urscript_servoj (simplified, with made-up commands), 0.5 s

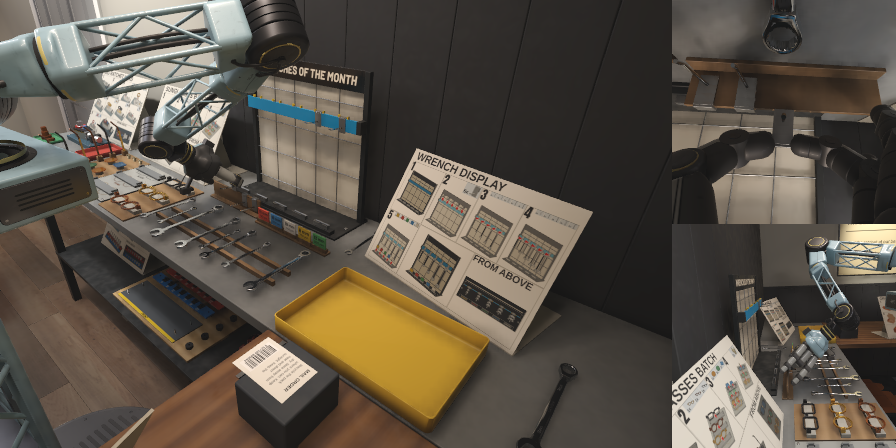R joints 41 76 54 137 -157 79 35, 655 52 938, 76 -11 -64, 14 99 0, 14, tips 0 -21 157, 30 98 175, 0 16 159, -30 99 175. Torso joints 652. Camera -171 -827 1437, 75 46 -48, 53 -84 3
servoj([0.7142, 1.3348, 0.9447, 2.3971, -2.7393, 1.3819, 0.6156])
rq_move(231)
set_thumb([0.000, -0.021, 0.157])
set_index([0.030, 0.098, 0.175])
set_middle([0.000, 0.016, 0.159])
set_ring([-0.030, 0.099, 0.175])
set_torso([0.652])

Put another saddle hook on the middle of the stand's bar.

servoj([0.8813, 1.1169, 1.0972, 2.4564, -2.5790, 1.2081, 0.5393])
rq_move(255)
set_thumb([0.000, -0.019, 0.156])
set_index([0.030, 0.102, 0.173])
set_middle([0.000, 0.013, 0.158])
set_ring([-0.030, 0.103, 0.172])
